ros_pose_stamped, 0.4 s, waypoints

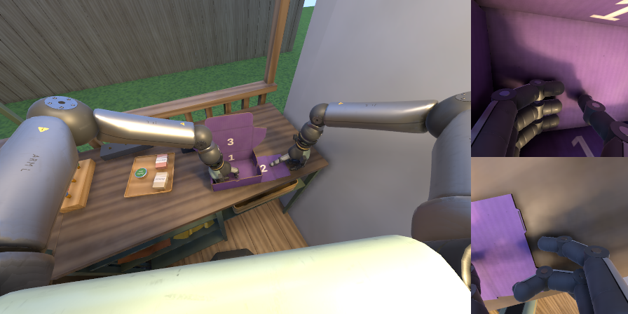R 522 -335 7, 0 7 -100, -6 -100 -7, 59, tips 0 -98 130, 23 -3 137, 0 -22 98, -23 -3 137. L 488 -14 9, 9 -22 -97, 8 -97 22, 21, tips 0 46 147, 23 7 135, 0 7 134, -23 7 136. Base. Head -7 53. Camera 125 -10 656, 60 -7 -80, -12 -99 0
right_pose: {position: {x: 0.5223, y: -0.3352, z: 0.0069}, orientation: {x: -0.999, y: 0.033, z: -0.001, w: 0.033}}
right_gripper: {position: 0.0590}
right_thumb: {thumb_x: 0.0000, thumb_y: -0.0984, thumb_z: 0.1305}
right_index: {index_x: 0.0230, index_y: -0.0034, index_z: 0.1373}
right_middle: {middle_x: 0.0000, middle_y: -0.0218, middle_z: 0.0977}
right_ring: {ring_x: -0.0230, ring_y: -0.0030, ring_z: 0.1373}
left_pose: {position: {x: 0.4879, y: -0.0137, z: 0.0091}, orientation: {x: 0.992, y: 0.042, z: 0.040, w: 0.111}}
left_gripper: {position: 0.0213}
left_thumb: {thumb_x: 0.0000, thumb_y: 0.0459, thumb_z: 0.1466}
left_index: {index_x: 0.0230, index_y: 0.0068, index_z: 0.1347}
left_middle: {middle_x: 0.0000, middle_y: 0.0070, middle_z: 0.1342}
left_ring: {ring_x: -0.0230, ring_y: 0.0066, ring_z: 0.1362}
base: {forward: 0.0000, left: 0.0000, turn_left: 0.000}
head: {pan: -0.125, tilt: 0.925}

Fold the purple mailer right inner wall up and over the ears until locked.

right_pose: {position: {x: 0.5215, y: -0.3242, z: 0.0039}, orientation: {x: -0.999, y: 0.032, z: 0.000, w: 0.033}}
right_gripper: {position: 0.0591}
right_thumb: {thumb_x: 0.0000, thumb_y: -0.0985, thumb_z: 0.1304}
right_index: {index_x: 0.0230, index_y: -0.0122, index_z: 0.1305}
right_middle: {middle_x: 0.0000, middle_y: -0.0216, middle_z: 0.0977}
right_ring: {ring_x: -0.0230, ring_y: -0.0158, ring_z: 0.1272}
left_pose: {position: {x: 0.4876, y: -0.0106, z: -0.0029}, orientation: {x: 0.994, y: 0.045, z: 0.040, w: 0.087}}
left_gripper: {position: 0.0061}
left_thumb: {thumb_x: 0.0000, thumb_y: 0.0394, thumb_z: 0.1474}
left_index: {index_x: 0.0230, index_y: 0.0070, index_z: 0.1345}
left_middle: {middle_x: 0.0000, middle_y: 0.0076, middle_z: 0.1336}
left_ring: {ring_x: -0.0230, ring_y: 0.0041, ring_z: 0.1382}
base: {forward: 0.0001, left: 0.0001, turn_left: 0.000}
head: {pan: -0.127, tilt: 0.927}
